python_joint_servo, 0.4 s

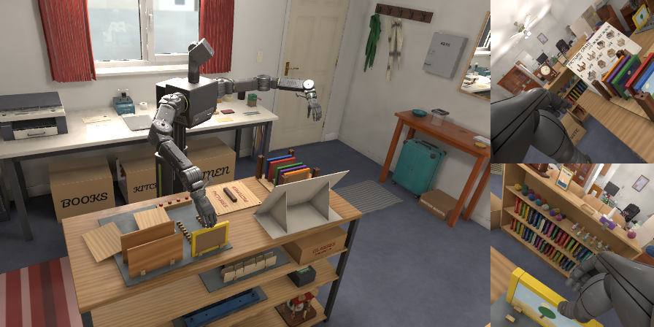R joints 87 63 -106 47 106 -37 10, 604 -589 164, 8 16 -98, 90 -45 0, 22, tips 12 22 105, 18 57 105, 3 57 106, -10 57 102, -23 58 91. L joints 98 59 -93 52 131 -66 -60, 623 424 316, 15 -15 -98, -69 69 -21, 81, tips 13 10 103, 18 -89 104, 3 -90 105, -11 -90 102, -24 -88 86. Torso joints 825. Base. Camera 1238 -1546 1079, -41 77 -48, 86 51 9
right.servo_j([1.521, 1.105, -1.852, 0.824, 1.850, -0.652, 0.176])
right.gripper.move(0.022)
right.move_thumb(0.012, 0.022, 0.105)
right.move_index(0.018, 0.057, 0.105)
right.move_middle(0.003, 0.057, 0.106)
right.move_ring(-0.010, 0.057, 0.102)
right.move_little(-0.023, 0.058, 0.091)
left.servo_j([1.702, 1.033, -1.617, 0.903, 2.295, -1.159, -1.042])
left.gripper.move(0.081)
left.move_thumb(0.013, 0.010, 0.103)
left.move_index(0.018, -0.089, 0.104)
left.move_middle(0.003, -0.090, 0.105)
left.move_ring(-0.011, -0.090, 0.102)
left.move_little(-0.024, -0.088, 0.086)
torso.move(0.825)
base.move(0.000, 0.000, 0.000)

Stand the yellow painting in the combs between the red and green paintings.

right.servo_j([1.447, 1.077, -1.833, 0.786, 1.879, -0.604, 0.161])
right.gripper.move(0.018)
right.move_thumb(0.013, 0.026, 0.104)
right.move_index(0.018, 0.055, 0.105)
right.move_middle(0.003, 0.055, 0.105)
right.move_ring(-0.010, 0.055, 0.102)
right.move_little(-0.023, 0.056, 0.091)
